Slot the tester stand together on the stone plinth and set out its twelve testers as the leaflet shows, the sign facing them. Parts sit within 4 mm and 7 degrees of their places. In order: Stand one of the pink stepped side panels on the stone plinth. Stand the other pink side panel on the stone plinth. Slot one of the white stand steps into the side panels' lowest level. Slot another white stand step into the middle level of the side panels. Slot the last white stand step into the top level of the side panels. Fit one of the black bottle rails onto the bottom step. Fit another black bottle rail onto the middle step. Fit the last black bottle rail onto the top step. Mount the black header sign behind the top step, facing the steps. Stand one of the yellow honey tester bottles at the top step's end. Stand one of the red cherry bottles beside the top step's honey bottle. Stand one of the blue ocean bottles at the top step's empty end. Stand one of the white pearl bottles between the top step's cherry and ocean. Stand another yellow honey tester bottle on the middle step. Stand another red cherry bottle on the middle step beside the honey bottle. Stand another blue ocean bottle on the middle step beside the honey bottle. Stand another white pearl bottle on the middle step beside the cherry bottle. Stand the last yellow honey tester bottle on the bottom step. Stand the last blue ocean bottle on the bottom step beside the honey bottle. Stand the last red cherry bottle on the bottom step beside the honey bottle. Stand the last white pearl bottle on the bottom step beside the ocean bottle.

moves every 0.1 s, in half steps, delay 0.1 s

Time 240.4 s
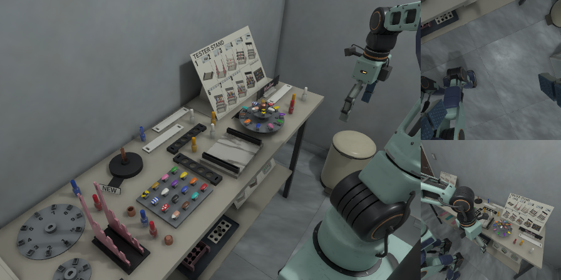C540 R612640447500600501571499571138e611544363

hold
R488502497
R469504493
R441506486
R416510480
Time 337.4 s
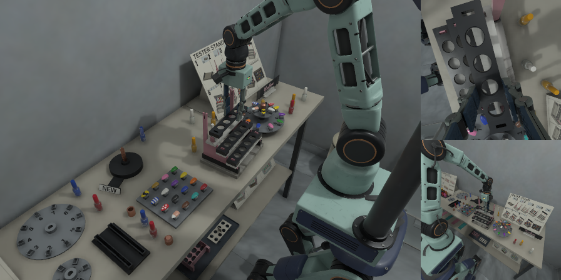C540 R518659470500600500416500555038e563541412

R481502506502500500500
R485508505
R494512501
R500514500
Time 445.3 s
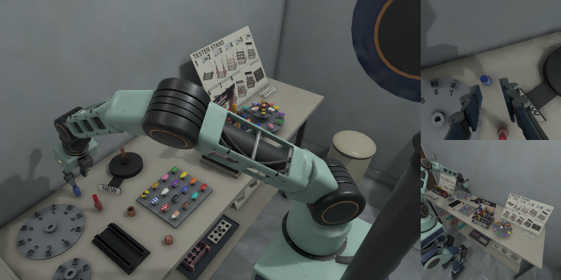C540 R393675408466590527561499579033e484575347

hold
hold
R500500500500500502500
R500500500
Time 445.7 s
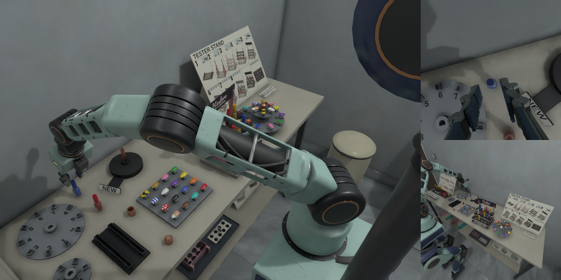C540 R392675408466590527561500579033e484576348

hold
R498506504
R491520507500498502500
R487532511
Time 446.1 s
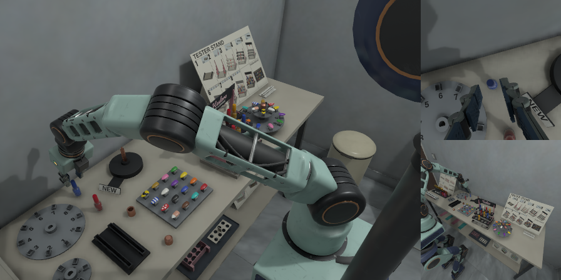C540 R391677409465590527561500580032e483577349

R485536509
R487532509
R491524507
R496514504
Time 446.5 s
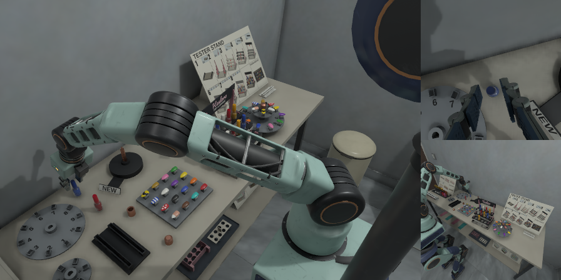C540 R388684411465590526560500580033e480582351

hold
hold
R500498500500500500475
hold
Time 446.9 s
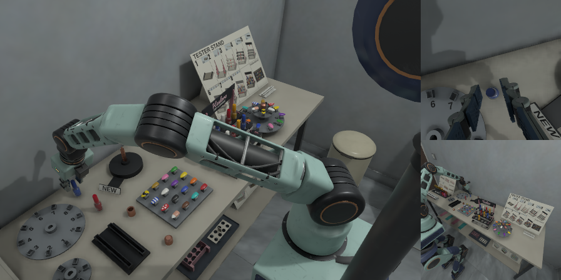C540 R388684411464590526560500580032e480582351

hold
hold
hold
hold
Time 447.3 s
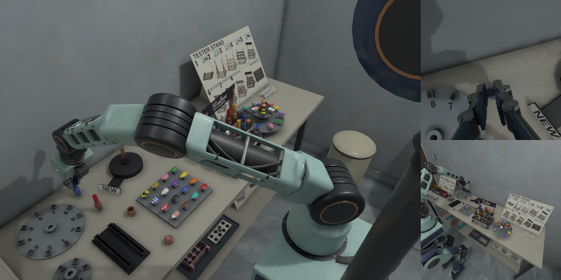C540 R388684411464590526560500580013e480582351

hold
R500488500
R500476500
R500464500
R500462500
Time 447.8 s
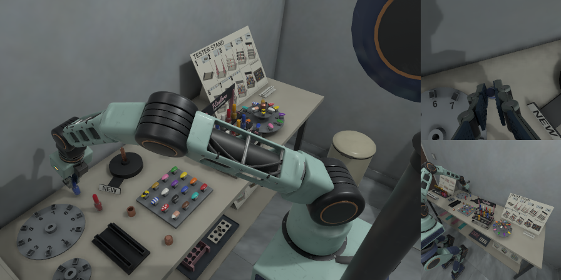C540 R388681411464590526560500580012e481580351

R500466500e505490492
R498476500
R498488500
R500496502
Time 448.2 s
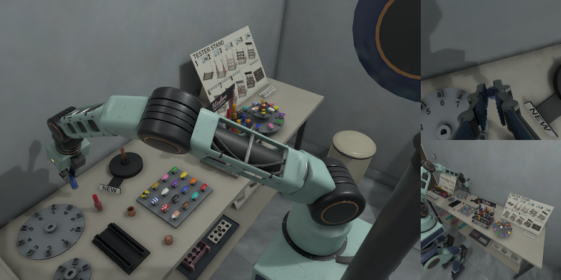C540 R388675411464590526560500580012e482579350

hold
hold
R517486494
R533470487
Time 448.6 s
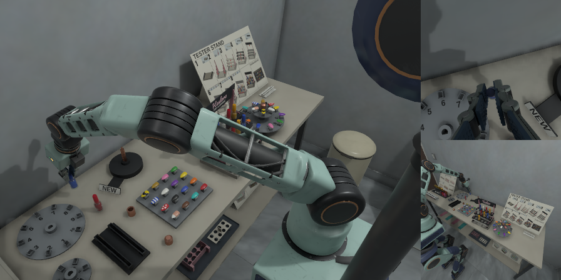C540 R389674411465590526560500580012e483577349

R554448481
R571436477
R580432480
R588436486
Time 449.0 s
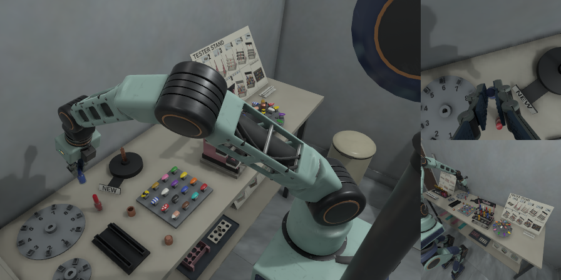C540 R401663407463589527560501580012e492566346

R593446497498500498500
R598452507498498498500
R601462520
R601470532
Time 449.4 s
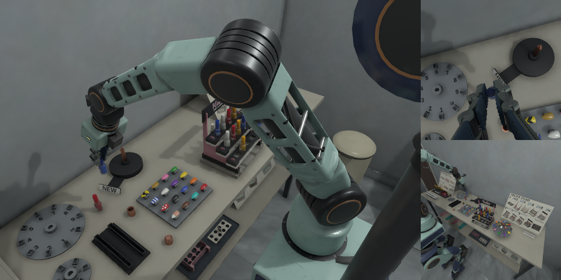C540 R424650408463589526559501581012e514547345

R603478538e571460517
R600484542
R598486544500498498500
R598486546
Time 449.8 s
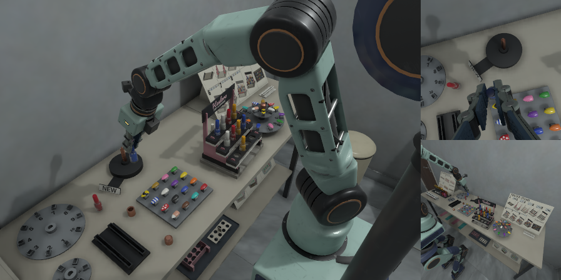C540 R443647415463589525559501581012e526541349

R600486546
R598486544
R598486544
R598486544
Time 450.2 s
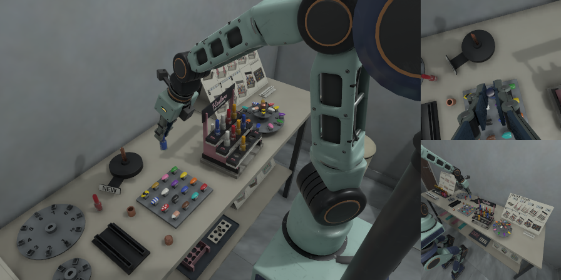C540 R468643426463590525558501581012e547535356

R598486544500498500500
R600486546
R598486544
R596486543500500498500e560504506
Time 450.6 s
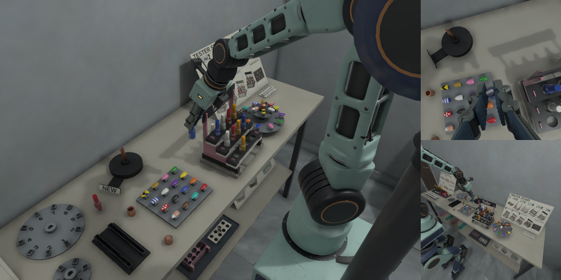C540 R489640436462589525557501582012e563534358

R598486544e556506505
R596486543e548506505
R598488546500500498500e540506504
R598494546500498498500
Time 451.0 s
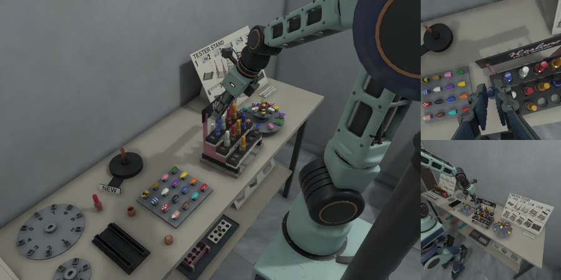C540 R511637446463590525557501582012e575536359

R594512547
R586534544e523510532
R564560540
R545580530500498500500
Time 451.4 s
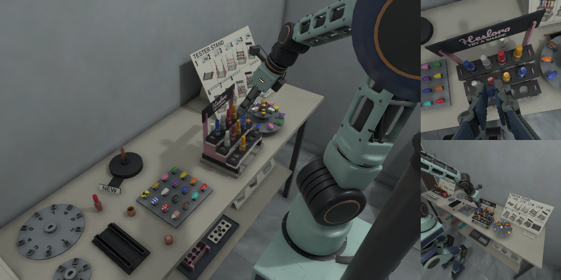C540 R529644455463590524556501583012e582538367

R524588520
R513586513
R503566508
R500540504502500498500
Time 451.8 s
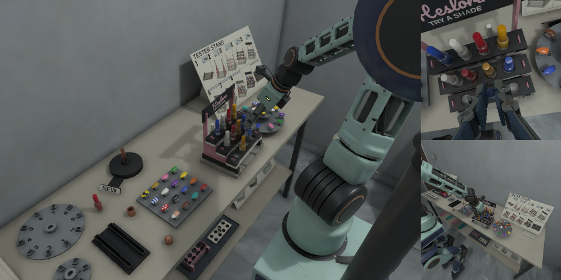C540 R533662459462590523555502584012e590545381

R500518502
hold
R500500500
hold
R500500500
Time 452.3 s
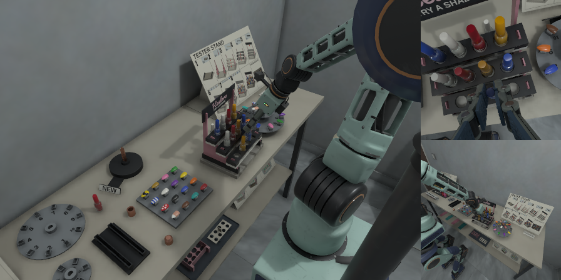C540 R533664459463590524555501584012e590545382

R500506500
R500514500502500498500
R498516500
R498516500
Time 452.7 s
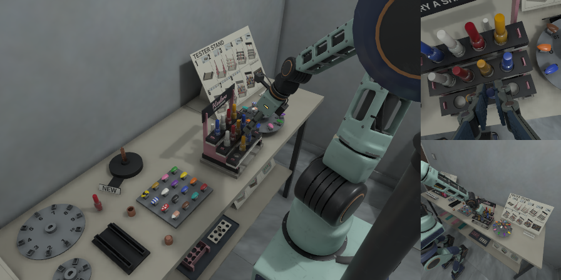C540 R533666459463590524555500584012e590546383

R500518500
R500520500
R500516500
R500512500
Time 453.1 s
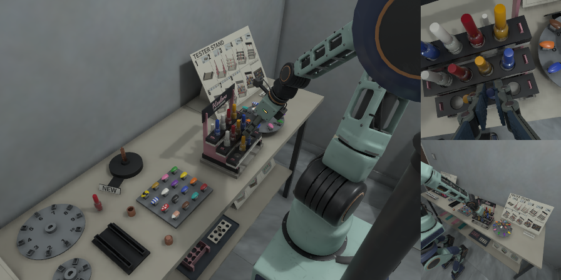C540 R532671459463590524555500584012e590547387

R502508500
hold
hold
hold
R500502500500500500510
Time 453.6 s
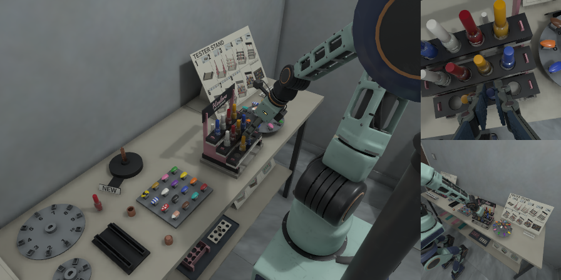C540 R533671459463590524555500584012e591548387

hold
hold
hold
R504490498
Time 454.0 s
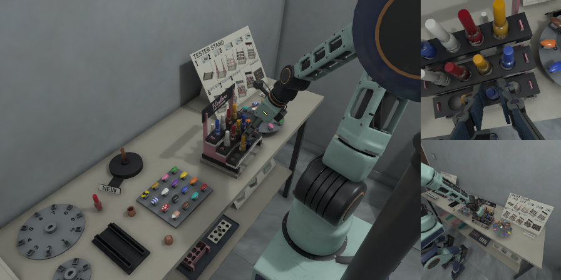C540 R533672459463590524555500584023e591548387

R511474493
R513456485
R508440477e484470438
R487442469498500498510e462466438
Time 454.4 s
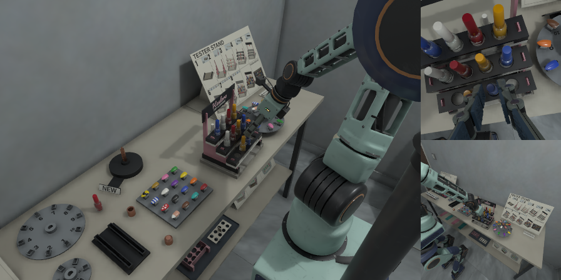C540 R535665457463590525555500584023e590544378

R451458463495502493500
R423470463493504491500
R409472461493504491500
R405474461491504491500
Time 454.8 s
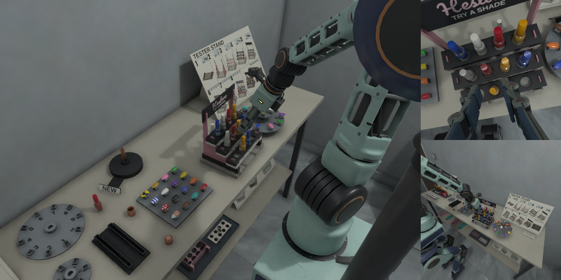C540 R523656449468592522557499582033e573537369

R403478461491504489500
R401484460491504489500
R402490458493504491500
R402498456494504495500
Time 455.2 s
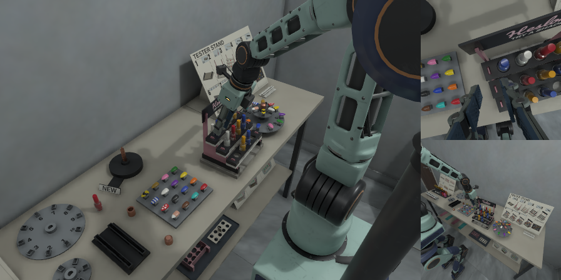C540 R502651440477596517559500581033e563536370

R402508454496502498500
R404516455e468510543
R404522455e460514542
R404526453e454518544
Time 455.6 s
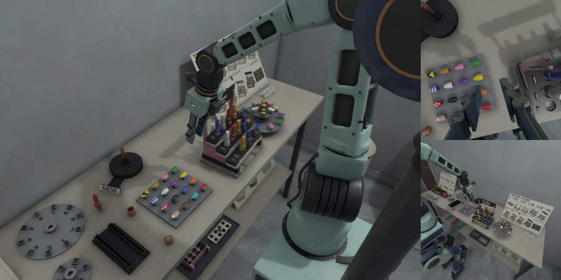C540 R481653430480597515560500580033e556539380

R406530453e451524552
R408530455500500500500e450532561
R406530453e447540569
R404530453e441548569
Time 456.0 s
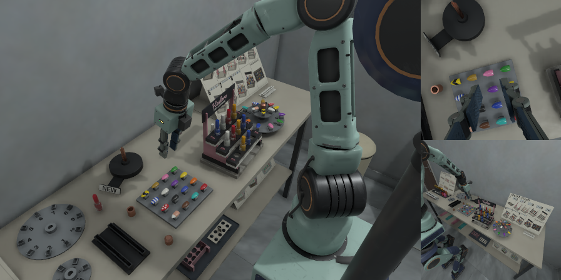C540 R461660420480597515560500580033e545546393

R408530455e438556564
R408530455e432564562
R408530453e426572557
R406530453498500500500e420576543
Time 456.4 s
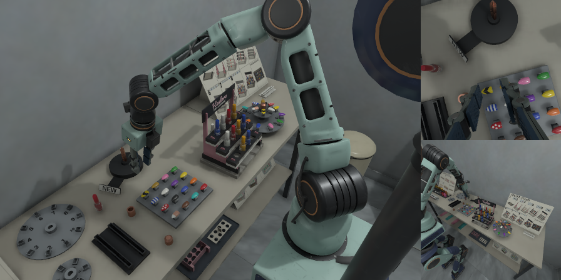C540 R440666410480597515560500580033e529560406

R408530455e419576526
R410528455e419568510
R419526460e428560501
R435522468e442554498
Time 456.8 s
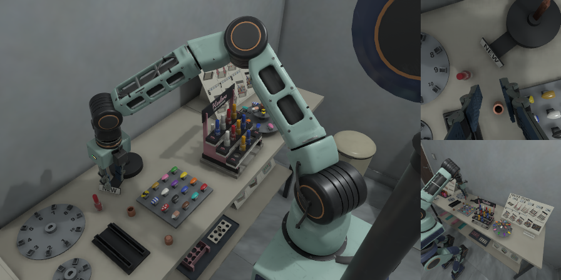C540 R421673400481597514561500579033e512575409

R454514478e462544502
R475506488e479530506
R490502495e493516505
hold
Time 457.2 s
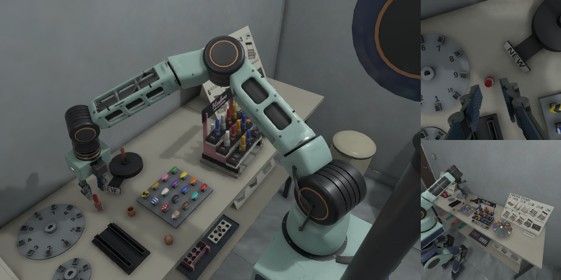C540 R412676395481597514561500579033e506582410

hold
hold
R496512500e495512506
R492526501e491526511
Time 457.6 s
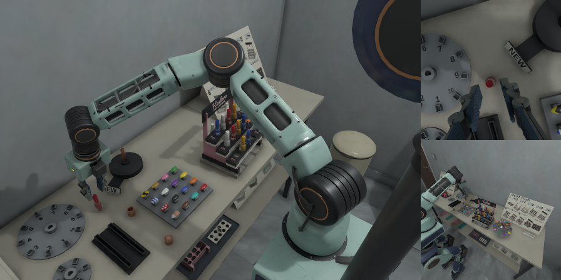C540 R412676396481597514561500580033e506583411

R492536503e489534513
R494536503e491536513
R496528504e493528509
R496518504e495518506
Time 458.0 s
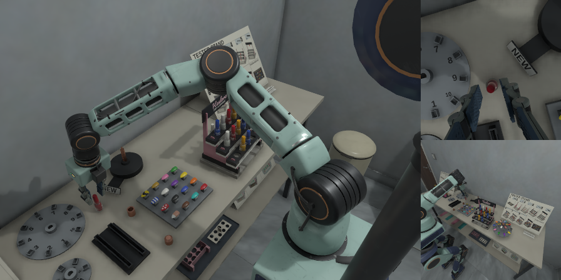C540 R411683396481597514561500580033e504590413

R498508502e498510504
hold
hold
R500500500500500500475
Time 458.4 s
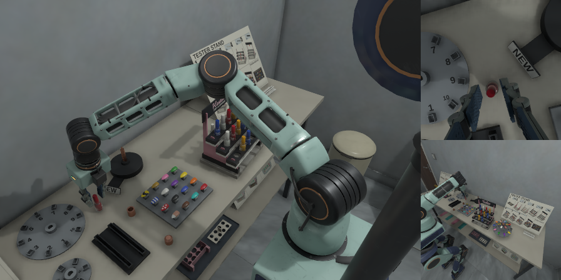C540 R410685397481597514561500580033e503592414

hold
hold
hold
hold
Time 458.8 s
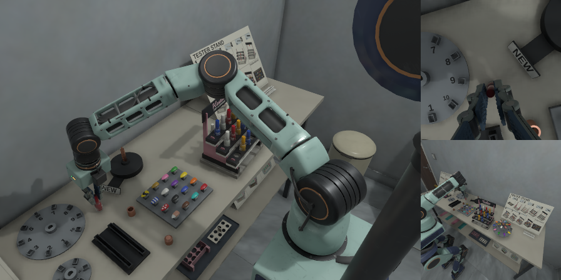C540 R410685397481597514561500579013e503592413

hold
hold
R500488500
R500476500
R500464500
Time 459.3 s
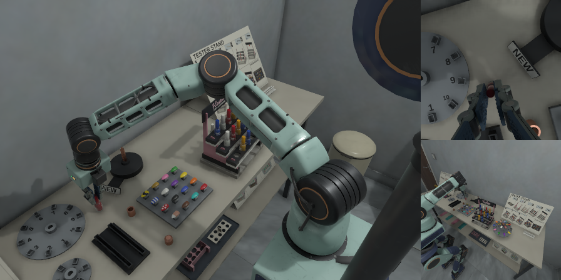C540 R410683396481597514561501580012e504590413

R500462500
R500466500
R500476500
R500488500
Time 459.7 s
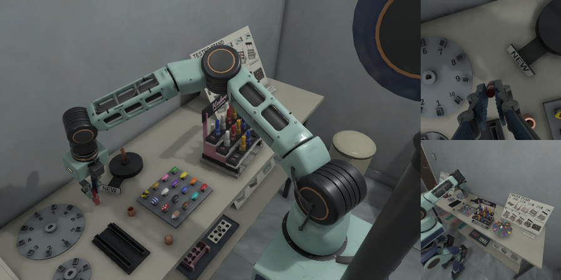C540 R410676396481597514561501580012e505588413

hold
hold
hold
R518496506
R537490514
